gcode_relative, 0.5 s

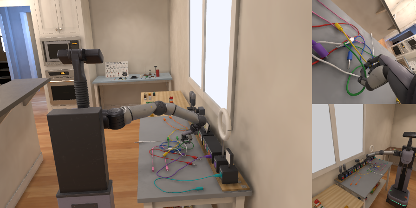R 298 -583 834, 0 0 -100, 54 84 0, 0, tips 14 35 91, 17 42 92, 5 36 54, -8 34 49. Base. Camera -1206 -336 1582, 96 -3 -29, -5 -100 -4

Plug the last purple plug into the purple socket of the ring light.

G91 G1 X2.2 Y-9.1 Z-4.9 A0.0 B0.0 C0.0 S0.6
M100 (middle) 0.0 1.0 -0.7
M100 (ring) -1.0 1.8 -1.7
